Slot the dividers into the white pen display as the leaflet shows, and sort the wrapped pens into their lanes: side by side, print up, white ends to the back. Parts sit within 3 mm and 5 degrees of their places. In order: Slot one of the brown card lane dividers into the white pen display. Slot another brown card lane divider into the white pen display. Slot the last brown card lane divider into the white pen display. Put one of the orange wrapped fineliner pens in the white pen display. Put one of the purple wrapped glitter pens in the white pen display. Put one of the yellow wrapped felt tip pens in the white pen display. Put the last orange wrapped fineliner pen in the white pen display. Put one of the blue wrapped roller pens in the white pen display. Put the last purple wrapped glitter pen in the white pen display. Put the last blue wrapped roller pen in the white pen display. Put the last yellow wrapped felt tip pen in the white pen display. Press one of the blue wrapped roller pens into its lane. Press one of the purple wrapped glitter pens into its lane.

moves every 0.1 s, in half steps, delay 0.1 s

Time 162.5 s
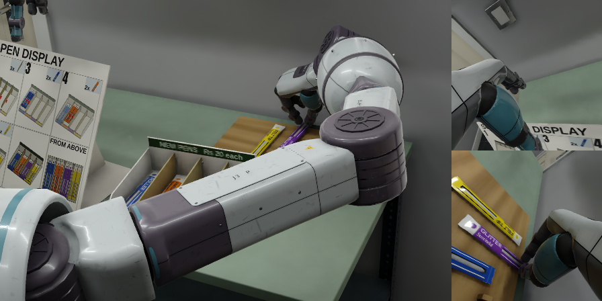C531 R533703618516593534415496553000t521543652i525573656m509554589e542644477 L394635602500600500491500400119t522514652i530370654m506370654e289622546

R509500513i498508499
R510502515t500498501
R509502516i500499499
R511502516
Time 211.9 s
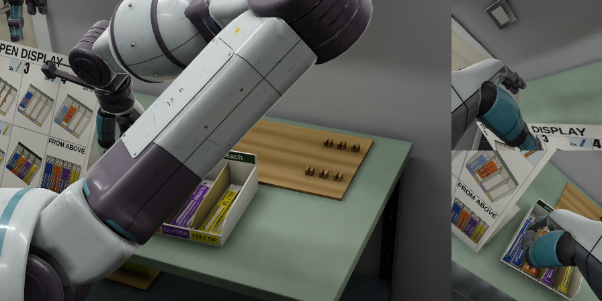C531 R441684538488594468535534587000t544595617i540636649m507550580e520580462 L394635602500600500491499400119t522514652i530370654m506370654e289622546

R500500500
hold
R500502500
R500516500
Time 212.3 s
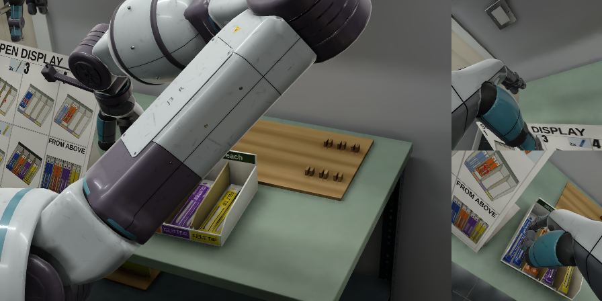C531 R441685538488594469535534588000t544595617i540636649m507550580e520580462 L394635602500600500491500400119t522514652i530370654m506370654e289622546

R501532497498500501500
R499544496
R501546497
R499540498
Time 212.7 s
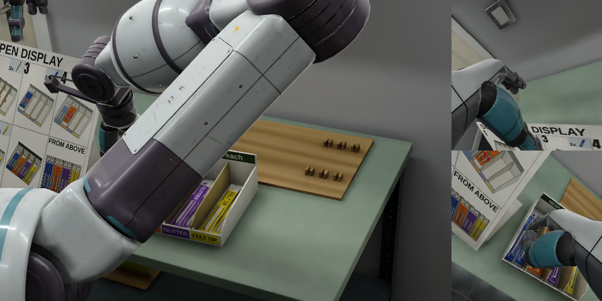C531 R441691538487594468535535587000t544595617i540636649m507550580e520581464 L394635602500600500491500400119t522514652i530370654m506370654e289622546

R500532500
R500520500
hold
hold
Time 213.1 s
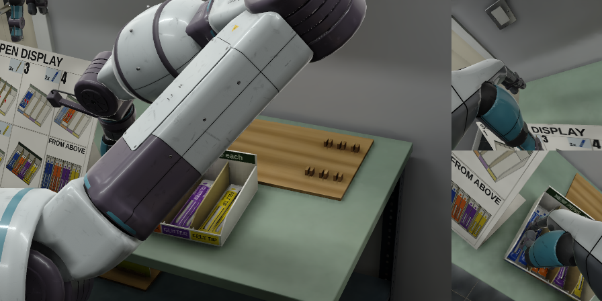C531 R441697538487594468535534587000t544595617i540636649m507550580e520582468 L394635602500600500491500400119t522514652i530370654m506370654e289622546

hold
R500502500
R501506502
R501510502
R501508502
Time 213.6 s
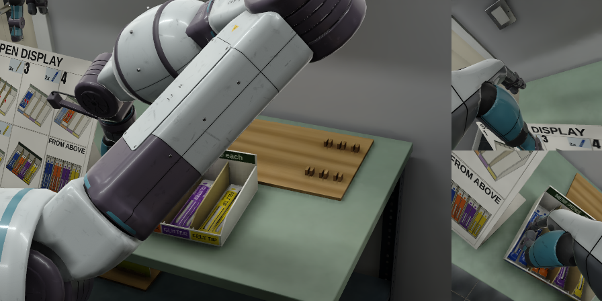C531 R441698538487594468535534587000t544595617i540636649m507550580e520583469 L394635602500600500491500400119t522514652i530370654m506370654e289622546

R500508500
R500506500
R499508498
R500506500
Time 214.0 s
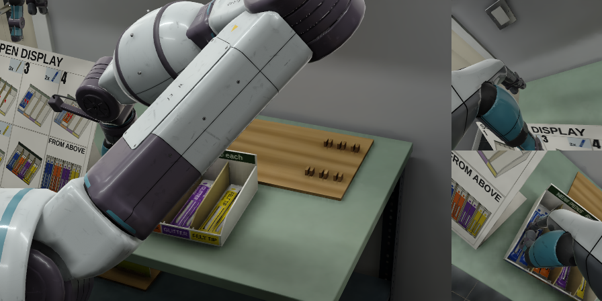C531 R441699538487594468535534587000t544595617i540636650m507550580e520583470 L394635602500600500491500400119t522514652i530370654m506370654e289622546

R500500500
Ri501500500
hold
hold
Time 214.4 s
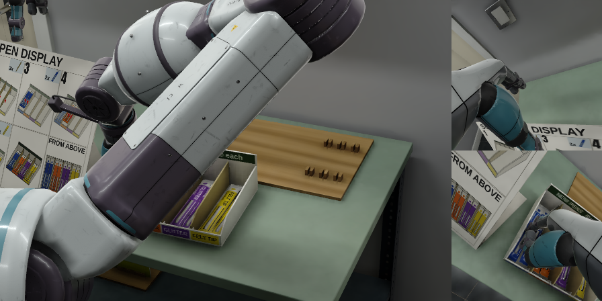C531 R441699538488594468535534587000t544595617i540636650m507550580e520583470 L394635602500600500491500400119t522514652i530370654m506370654e289622546

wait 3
R500502500
R501502502
Ri500501500
R502502503
R502502503
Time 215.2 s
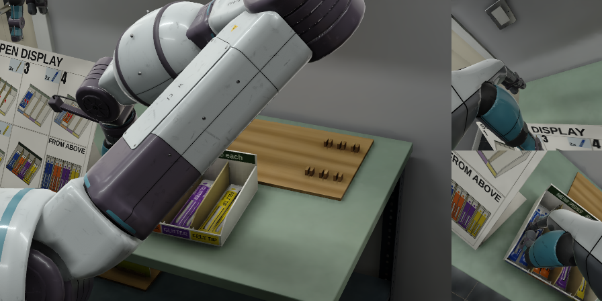C531 R441699538488594468535534587000t544595617i540637650m507550580e520583470 L394635602500600500491500400119t522514652i530370654m506370654e289622546

R502502503i499500500
hold
hold
hold
R500490500
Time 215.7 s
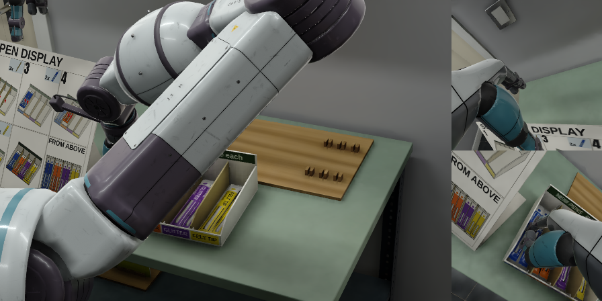C531 R442699539488594469535534588000t544595617i540637650m507550580e520583470 L394635602500600500491500400119t522514652i530370654m506370654e289622546

R500476500
R500456500
R500440500500500500500
R500430500
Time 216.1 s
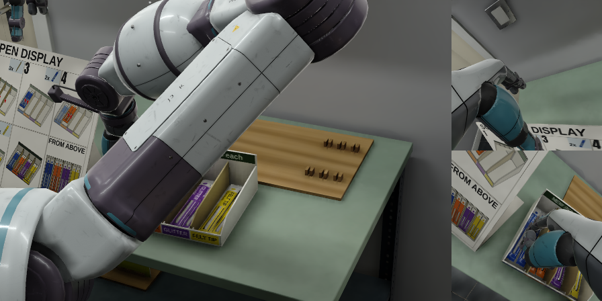C531 R442691539487594469535534587000t544595617i540637650m507550580e520581465 L394635602500600499491499400119t522514652i530370654m506370654e289622546

R500430500
R499442503i501499500
R499456503
R500478500
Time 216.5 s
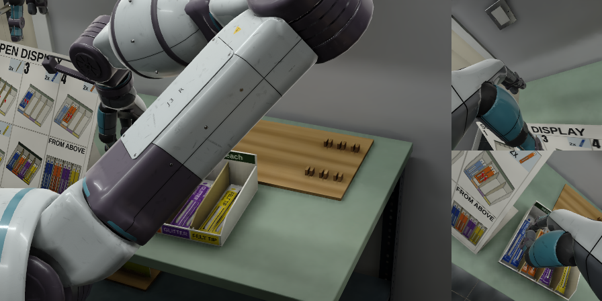C531 R442679539487594469535534588000t544595617i540636650m507550580e520579459 L394635602500600500491500400119t522514652i530370654m506370654e289622546

hold
hold
hold
R520500494
R540502484
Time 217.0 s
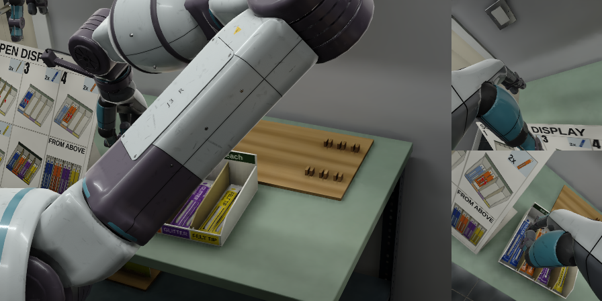C531 R443678538488594468535534587000t544595617i541636650m507550580e521579458 L394635602500600500491500400119t522514652i530370654m506370654e289622546

R566502472
R583502465
R590502462e571582417
R590506462
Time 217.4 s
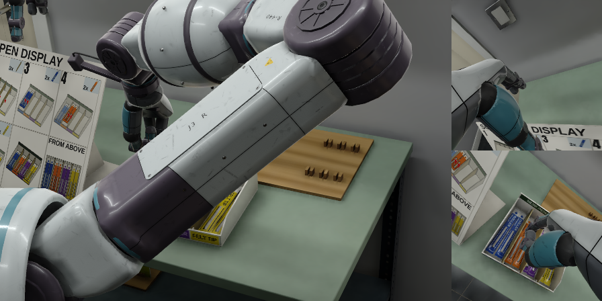C531 R458678532487594469535534587000t544595617i541636650m507550580e534592443 L394635602500600500491500400119t522514652i530370654m506370654e289622546

R585512465
R574520471
R545528481
R519530492
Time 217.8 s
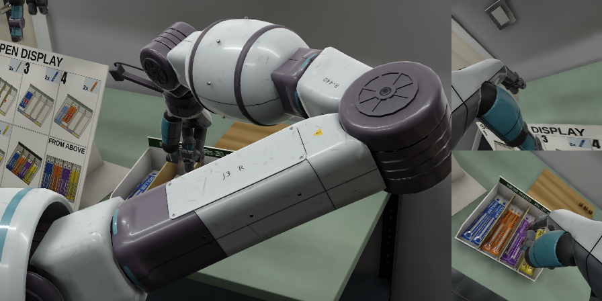C531 R472681527486594469535534587000t544595617i541636650m507550580e543607432 L394635602500600500491500400119t522514652i530370654m506370654e289622546

R503520498
hold
hold
hold
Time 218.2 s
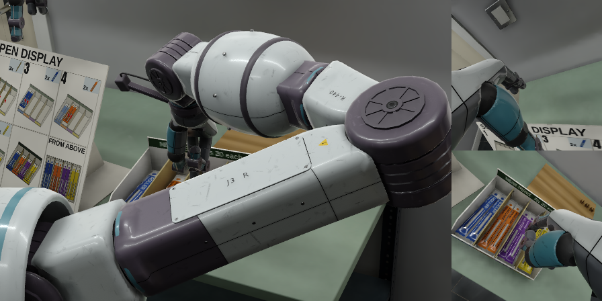C531 R473685526487594468535534587000t544595617i541636650m507550580e545611431 L394635602500600500491500400119t522514652i530370654m506370654e289622546

hold
hold
R503516501
R503534498
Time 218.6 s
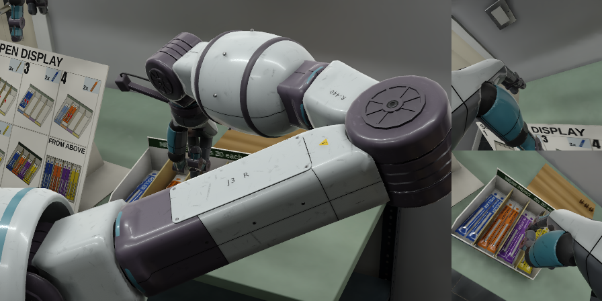C531 R474685526487594468535534587000t544595617i541636650m507550580e545612431 L394635602500600500491500400119t522514652i530370654m506370654e289622546

R503544498
R502544499
R500540500
R499534498500500500500
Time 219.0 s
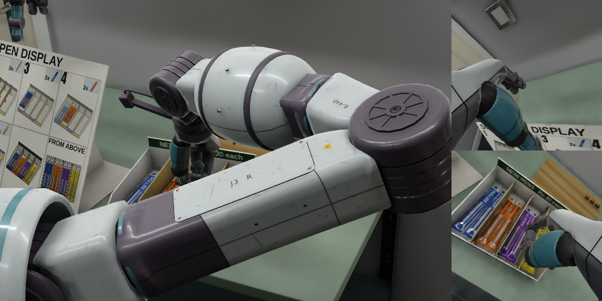C531 R474694526487594468535534587000t544595617i541636650m507550580e546615432 L394635602500600500491500400119t522514652i530370654m506370654e289622546

R499520498
R500508500
hold
hold
R500500500
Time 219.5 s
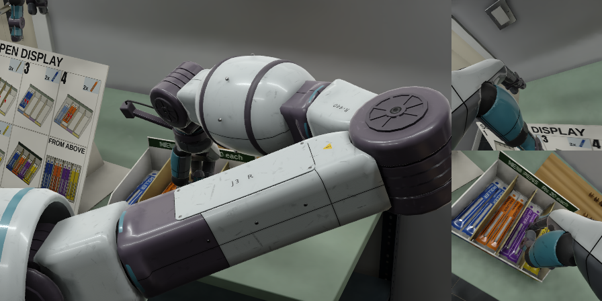C531 R474697526487594468535534587000t544595617i541636650m507550580e546615433 L394635602500600500491500400119t522514652i530370654m506370654e289622546

R500504500
R497508499
R497508499
R500508500
R500508500
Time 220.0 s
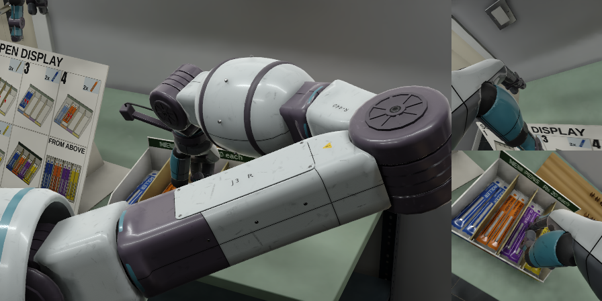C531 R474698526487594468535534587000t544595617i541636650m507550580e546616433 L394635602500600500491500400119t522514652i530370654m506370654e289622546

R500508500
R500506500
R500500500i500501500
hold
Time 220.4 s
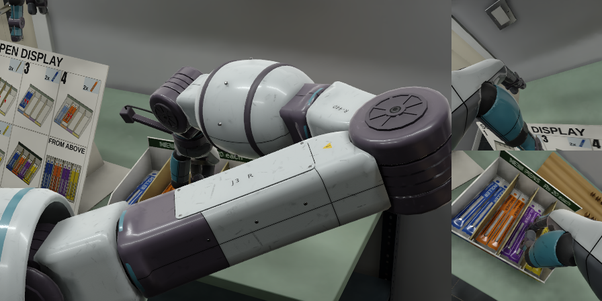C531 R474699526488594469535534588000t544595617i540635650m507550580e547616433 L394635602500600500491500400119t522514652i530370654m506370654e289622546

hold
hold
hold
hold
hold
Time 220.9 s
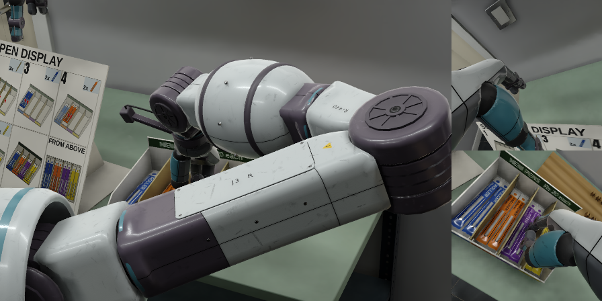C531 R474699526487594468535534587000t544595617i540636650m507550580e546616434 L394635602500600500491500400119t522514652i530370654m506370654e289622546

R500502500
R502502499
Ri499500500
R504502499
Ri499499500
hold
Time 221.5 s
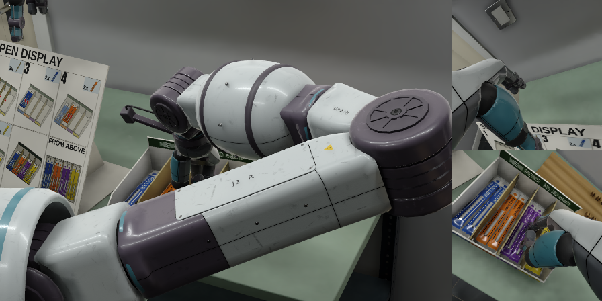C531 R474699526487594469535534587000t544595617i540636650m507550580e547617433 L394635602500600500491500400119t522514652i530370654m506370654e289622546

hold
hold
R502490499
R502476499
R501456502
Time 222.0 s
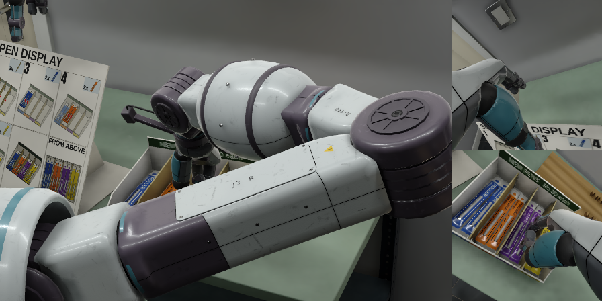C531 R475698526487594468535534587000t544595617i540636649m507550580e547616432 L394635602500600500491499400119t522514652i530370654m506370654e289622546

R498440501
R498430501
R500430500
R501442502
